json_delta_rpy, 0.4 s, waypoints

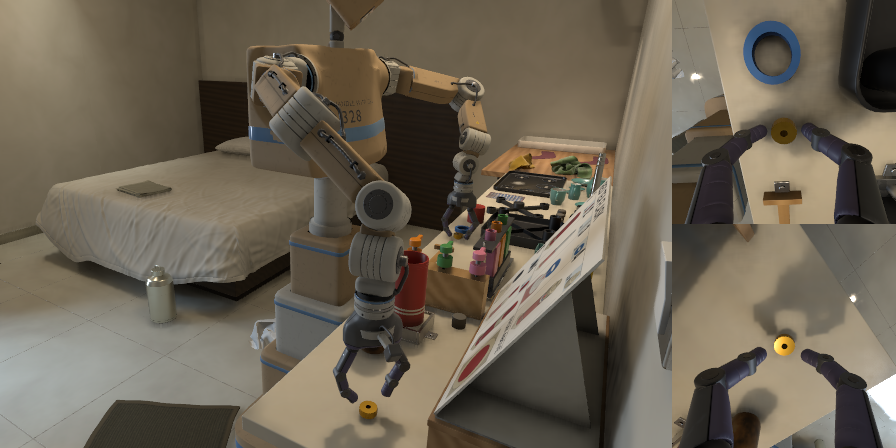R 408 -551 48, 0 0 -100, -71 -70 0, 39, tips 0 -28 146, 0 28 146. L 301 325 17, 0 0 -100, 100 -1 0, 40, tips 0 29 146, 0 -28 147. Base. Camera 659 -1102 544, -47 82 -33, 86 50 1

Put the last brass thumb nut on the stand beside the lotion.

{"right": {"position": {"x": -0.1, "y": 0.0, "z": 0.0}, "thumb": {"thumb_x": 0.0, "thumb_y": -0.1, "thumb_z": 0.0}, "index": {"index_x": 0.0, "index_y": 0.1, "index_z": 0.0}}, "left": {"position": {"x": 0.2, "y": 0.1, "z": 0.2}, "rotation": {"roll": 0.0, "pitch": -0.1, "yaw": 0.0}, "grip": 0.22, "thumb": {"thumb_x": 0.0, "thumb_y": -7.3, "thumb_z": -2.0}, "index": {"index_x": 0.0, "index_y": 9.8, "index_z": -2.0}}}
